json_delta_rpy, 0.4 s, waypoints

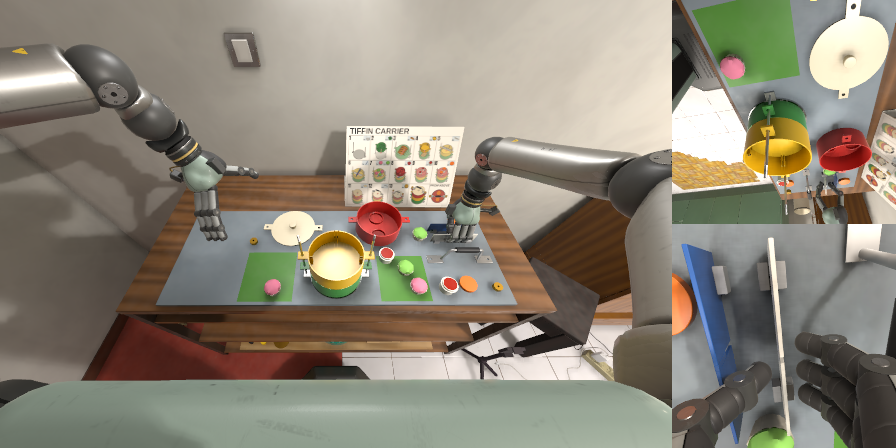R 582 -398 56, -10 1 -99, -99 0 10, 18, tips 0 -19 145, 23 17 147, 0 17 146, -23 18 147. L 510 236 281, -4 -37 -93, 97 -25 6, 126, tips 0 98 129, 23 -97 132, 0 -97 132, -23 -97 132. Base. Head 0 52. Camera 132 0 695, 61 0 -79, 0 -100 0

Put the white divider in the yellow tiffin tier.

{"right": {"position": {"x": -0.5, "y": 0.4, "z": -1.9}, "rotation": {"roll": -0.1, "pitch": -0.1, "yaw": 0.0}, "grip": 0.14, "thumb": {"thumb_x": 0.0, "thumb_y": 1.0, "thumb_z": 0.0}, "index": {"index_x": 0.0, "index_y": -2.0, "index_z": 0.0}, "middle": {"middle_x": 0.0, "middle_y": -1.0, "middle_z": 0.0}, "ring": {"ring_x": 0.0, "ring_y": -2.0, "ring_z": 0.0}}, "left": {"position": {"x": -0.4, "y": 0.1, "z": 0.2}, "thumb": {"thumb_x": 0.0, "thumb_y": -0.1, "thumb_z": 0.1}, "index": {"index_x": 0.0, "index_y": 0.4, "index_z": -0.6}, "middle": {"middle_x": 0.0, "middle_y": 0.0, "middle_z": -0.5}, "ring": {"ring_x": 0.0, "ring_y": -0.7, "ring_z": -0.6}}, "head": {"pan": 0.1, "tilt": 0.0}}
